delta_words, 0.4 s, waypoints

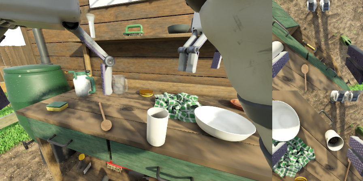R 186 44 290, 0 100 0, -89 0 -46, 120. L -105 60 128, 0 100 1, -89 0 -46, 115. Camera 326, 0 34 94, 100 0 0

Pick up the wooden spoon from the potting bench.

R right 0 L left 8 down 98 away 118 tipaway 8 cw 1 tipleft 4 close 32
